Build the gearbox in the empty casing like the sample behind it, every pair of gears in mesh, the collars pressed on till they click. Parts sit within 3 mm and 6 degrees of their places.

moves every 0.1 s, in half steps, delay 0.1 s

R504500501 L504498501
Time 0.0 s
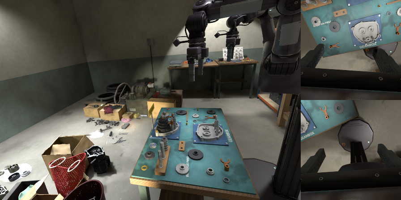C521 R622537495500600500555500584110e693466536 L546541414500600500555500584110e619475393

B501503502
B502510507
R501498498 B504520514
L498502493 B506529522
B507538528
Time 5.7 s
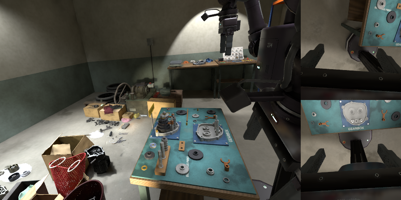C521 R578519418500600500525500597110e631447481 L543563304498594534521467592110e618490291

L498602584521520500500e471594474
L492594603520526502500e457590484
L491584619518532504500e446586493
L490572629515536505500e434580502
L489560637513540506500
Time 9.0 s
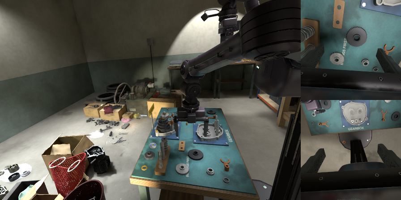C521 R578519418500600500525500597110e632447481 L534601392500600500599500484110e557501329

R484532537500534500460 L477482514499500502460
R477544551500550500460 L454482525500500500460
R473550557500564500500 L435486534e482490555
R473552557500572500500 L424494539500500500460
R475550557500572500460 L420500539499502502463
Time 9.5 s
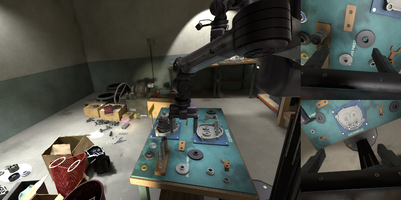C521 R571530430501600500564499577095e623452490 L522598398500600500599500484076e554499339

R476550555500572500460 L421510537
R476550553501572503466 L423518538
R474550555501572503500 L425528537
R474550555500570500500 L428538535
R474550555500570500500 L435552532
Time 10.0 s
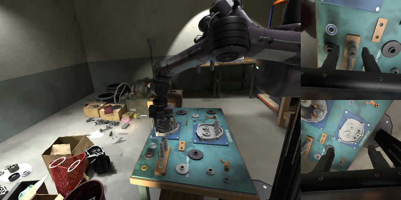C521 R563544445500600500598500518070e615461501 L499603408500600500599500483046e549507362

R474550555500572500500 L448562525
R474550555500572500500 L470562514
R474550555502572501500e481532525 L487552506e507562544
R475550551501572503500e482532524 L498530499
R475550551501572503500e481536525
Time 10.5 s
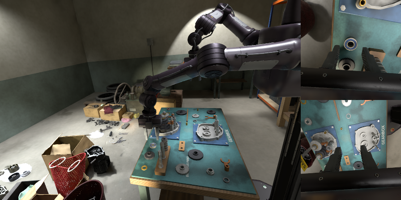C521 R555558460501600500587499451039e610470510 L489618413500600500599500483046e549521376

R475550553500570500500e480538523
R474550555500570500500
R472550554500572500500
R474550555500572500500
R475550553501572503500
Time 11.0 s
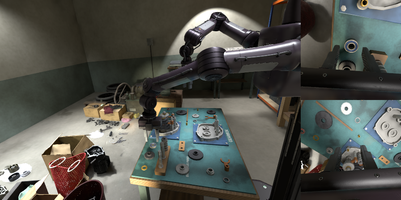C521 R547573475501600499536499407039e606481517 L489619413500600500599500483046e549521375

R475550553501572503500
R473550552500570500500
R473550552500570500500e480538504
R473550552502570501500
R473548552502572501500
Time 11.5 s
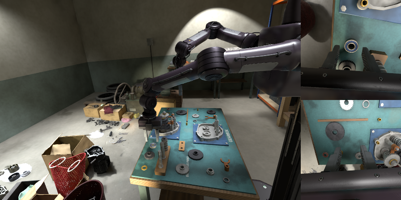C521 R539587490500600499469499405039e603492521 L489619413500600500599500483046e549521375

R475550553500572500500
R475550553501572503500
R475548553501572503500
R473548552500570500500
R473550552500570500500
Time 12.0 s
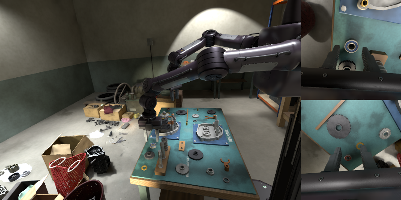C521 R531602506500600500415500448039e599505521 L489619413500600500599500483046e549521375

R473550552502570501500
R473550552502572501500
R475548551499570502500
R480540542499556502500
R486530531502538501500
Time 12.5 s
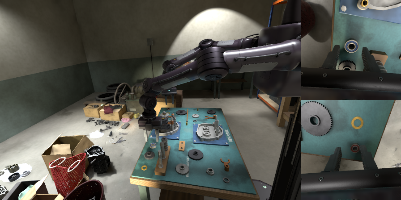C521 R523616521500600499401500512039e593519517 L489619413500600500599500483046e549521375

R493514515502520501500
hold
hold
hold
hold
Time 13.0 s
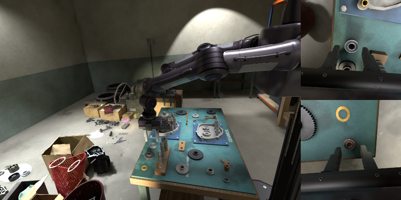C521 R521619524500600500403500525039e591521515 L489619413500600500599500483046e549521375

hold
L504500495
R506496496 L505500491
hold
hold
hold
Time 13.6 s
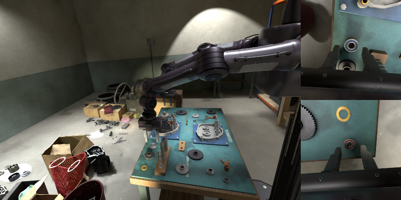C521 R521619524500600500403500524039e591521515 L489619412500600500599500483046e549521374

L507512498
L507526498
L507530498
L505522497
L505516497
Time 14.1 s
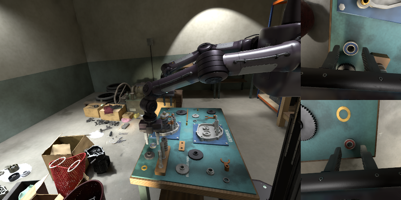C521 R521619524500600500403500524039e591521515 L489624413500600500599500483046e550525376

L503508497
L505504497
hold
hold
hold
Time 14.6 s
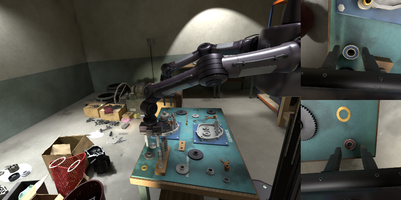C521 R521619524500600500403500524039e591521515 L489626413500600500599500483046e550526377

hold
hold
L506496496
hold
hold
hold
L506498496500500500479
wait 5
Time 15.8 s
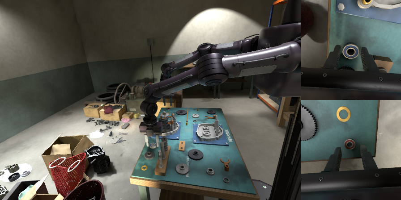C521 R521619524500600500403500524039e591521515 L489626413500600500599500483034e550526377

hold
hold
L509492497
L517482499
L532472500
L552468502
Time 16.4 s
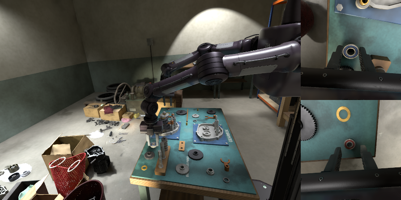C521 R521619524500600500403500524039e591521515 L491624413499600499599500483034e549522372

L575470507500502500500
L593472511501504498500
L605476515501504498500
L608480516500504500500e502482469
L608486518500504500500e502486482
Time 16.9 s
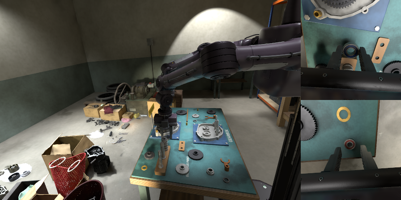C521 R521619524500600500403500524039e591521515 L514617416499600500598501481034e548515357

Re491498489 L608490516501504498500e501496492
L610492517
L609496514501502498500
L609500514498504499500
L608504516498504499500
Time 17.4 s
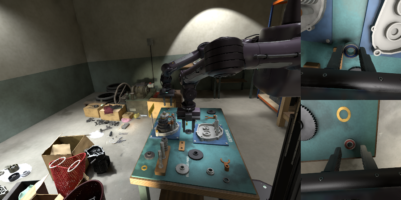C521 R521619524500600500403500524039e591520515 L544615421499600500598501478034e548515355

L598508517500504500500e498510531
L580514513
L553512506501502498500
hold
L505500497
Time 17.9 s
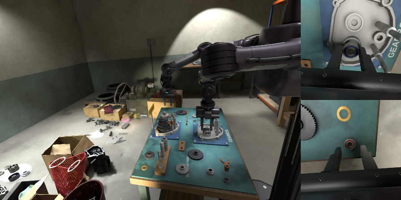C521 R522619524500600500403500524039e591520515 L564618425500600499597500475034e548518361

hold
hold
hold
hold
L498500499
L497500501
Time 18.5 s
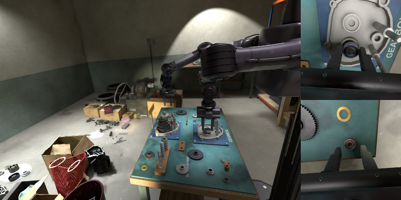C521 R522619524500600500403500524039e591520515 L564618425500600500597500475034e548518361

hold
hold
hold
L501504496
L501510496
L501510496
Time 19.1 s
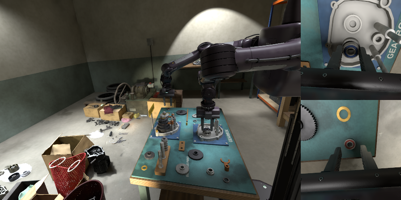C521 R522619524500600500403500524039e591520515 L564619425500600499597500475034e548519361

L501508498
hold
hold
L503500499500500500510
L503500499500500500507
hold
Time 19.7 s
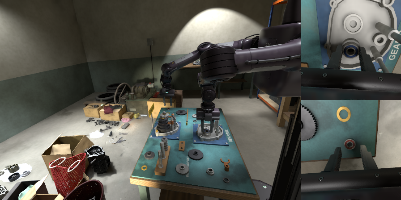C521 R521619524500600500403500524039e591520515 L564620425500600499597500475034e548519361

hold
L501498498
L501490498
L501482496
hold
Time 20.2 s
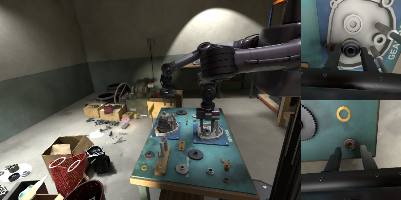C521 R521619524500600500403500524039e591520515 L564619425500600499597500475041e548519361

hold
hold
L501498498500500500479
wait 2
L503500499
hold
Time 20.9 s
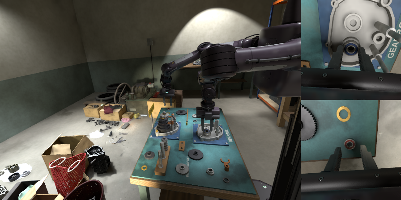C521 R521619524500600500403500524039e591520515 L564618425500600499597500475020e548518360

hold
hold
L501508498
L501518498
L503524499
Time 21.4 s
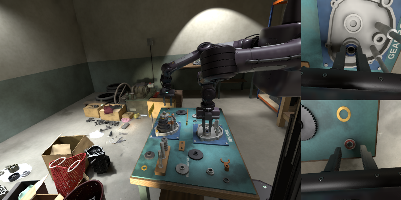C521 R522619524500600500403500524039e591520515 L564619425500600500597500475020e548519361

L503528497
L501530498
L501532496500500500500
L501516496
L501498496
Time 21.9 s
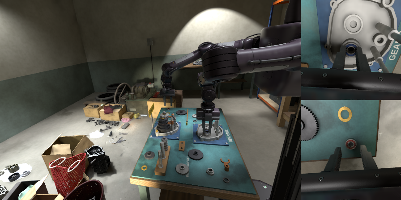C521 R522619523500600500403500524039e591520514 L564620425500600500597500475020e548520361

L501494496
hold
hold
hold
L503498499
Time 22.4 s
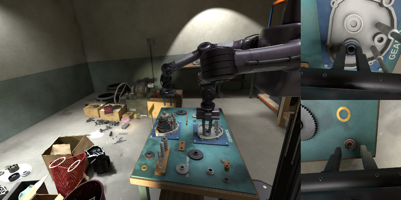C521 R522619524500600500403500524039e591520515 L564619425500600500597500475020e548520360

hold
L501500498500500500523
Le499494504
hold
hold
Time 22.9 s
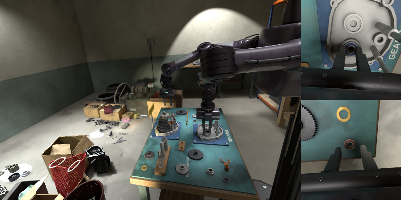C521 R521619524500600500403500524039e591520515 L564620425500600499597500475026e548519361

hold
hold
L501502498
L503506499
L503506499
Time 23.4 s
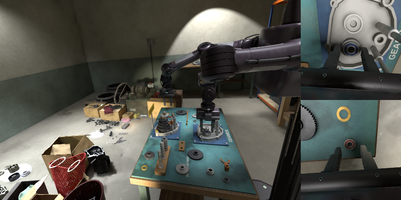C521 R521619524500600500403500524039e591520515 L564620425500600499597500475043e548519361

hold
hold
hold
L501500498500500500482
hold
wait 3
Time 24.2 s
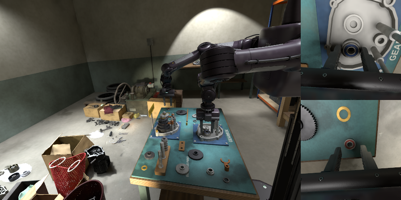C521 R521619524500600500403500524039e591520515 L564621425500600499597500475034e548520361

hold
R505506497 L501498498
R506520494 L501496498
R506528494 L501494498
R506526496
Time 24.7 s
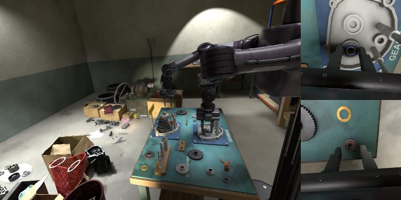C521 R522622523500600500403500524039e591522514 L564621425500600499597500475034e548520361

R505518497
R503512497
R503506497
hold
hold
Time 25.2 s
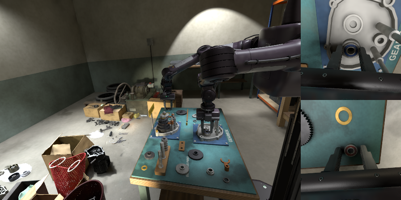C521 R522626523500600500403500524039e590525513 L564621425500600499597500475034e548520361

R505498497500500500479 L501494498500500500510
hold
hold
hold
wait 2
R504496495 L503498497
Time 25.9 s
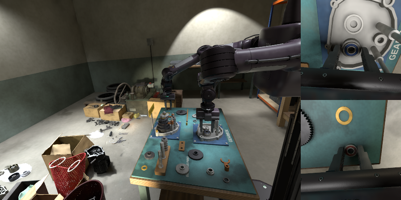C521 R522627523500600500403500524027e590525513 L564620425500600499597500475044e548519361

R508490488 L496484492
R513482479 L483470486
R521478461 L464460474
R531478443 L443458461
R541478425 L427460451
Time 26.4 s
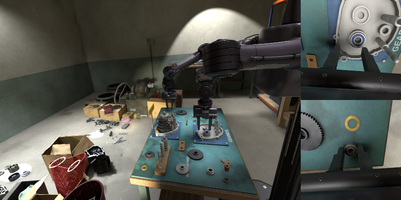C521 R526623515500600500403500524027e594521519 L556612420500600499597500475044e548514353

R547480412 L420464447
R548480408 L419470446e511474453
R548482408 L417474446
R550486409e501494498 L415476445
R550488409e494496492 L417478446
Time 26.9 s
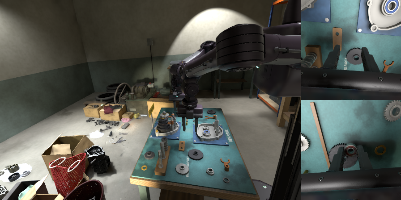C521 R539618491500600500403500524027e599518523 L532604405500600500597500475044e552508340

R549488407e487498487 L417482446
R549490407 L414484447
R550490409 L414486447
R550494411 L418490448
R548496408 L430490456
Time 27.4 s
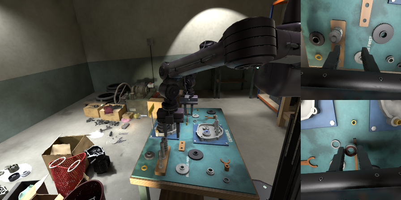C521 R552616465500600500403500524027e595518519 L508600391500600500597499475044e553506337

R550498409 L448494466
R550498409e465508453 L473498481
R550502411e462498443
R543508426e463490444
R532510445e472496455
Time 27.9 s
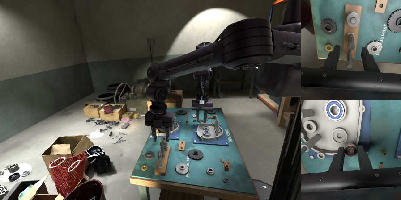C521 R565617441500600501403500524027e585519506 L501600386500600500597500475044e552506338

R518506470
hold
hold
hold
hold
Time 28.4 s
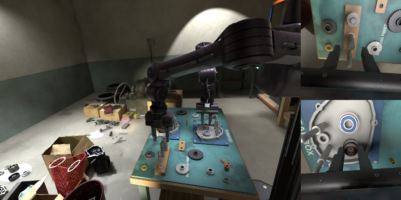C521 R567617437500600500403500524027e584519503 L501600386500600499597500475044e552506338

hold
hold
R501500504 L504496501
hold
hold
R504498501 L504498501
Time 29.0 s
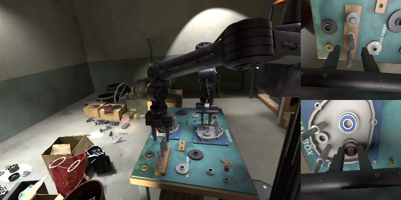C521 R567618438500600500403500524027e584519503 L501600386500600499597500475044e552506338

hold
R504502501
R504510501
R504514499
R504510499
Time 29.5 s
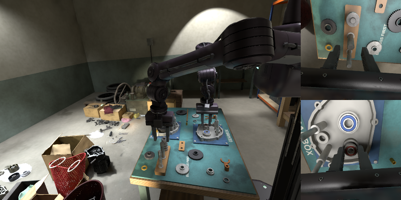C521 R567619438500600500403500524027e584520503 L501600386500600499597500475044e552506338

R502506501
hold
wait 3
R504500501500500500510
R504500501500500500507
hold
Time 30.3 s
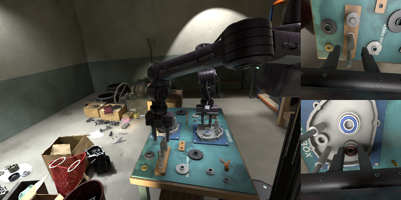C521 R567620438500600500403500524027e584521503 L501600386500600499597500475044e552506338

L504498501
hold
hold
R502494501
R500486500
R500486500
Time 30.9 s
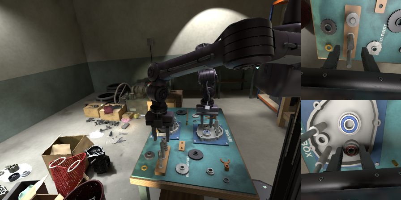C521 R567620438500600500403500524034e584520503 L501600386500600499597500475044e552506338

hold
R504498501
hold
hold
R502498501500500500480
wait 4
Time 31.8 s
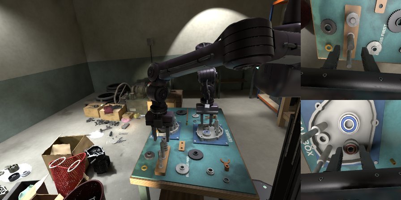C521 R567618437500600500403500524029e584520503 L501600386500600499597500475044e552506338

hold
hold
hold
R503504503
R501512503
R501520503
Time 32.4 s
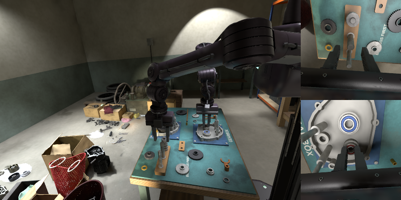C521 R567619438500600500403500524014e584520503 L501600386500600499597500475044e552506338

R502524501
R502528501
R502532501
R502524501
R502506501
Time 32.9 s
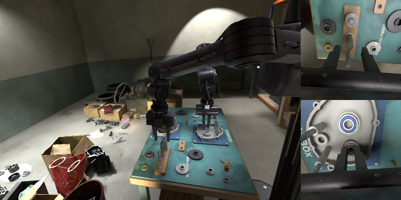C521 R567620438500600500403500524014e584521502 L502599386500600499597500475044e552506338

R504496501
R504494501
hold
hold
hold
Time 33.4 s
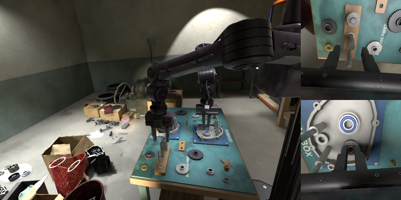C521 R567619438500600500403500524014e584521503 L501600386500600499597500475044e552506338

hold
hold
R499500502
hold
hold
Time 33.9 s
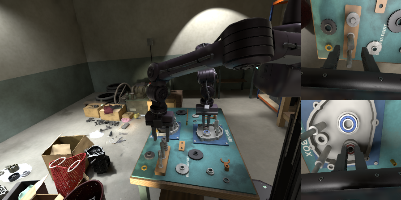C521 R567620438500600500403500524014e584521503 L501600386500600499597500475044e552506338

hold
R504500501499500502522
hold
hold
R502498501
hold
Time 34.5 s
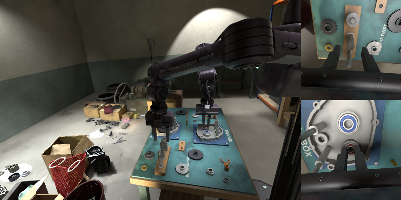C521 R567620438500600500403500524023e584521503 L501600386500600499597500475044e552506338

hold
R502502501
R502506501
R504508501
hold
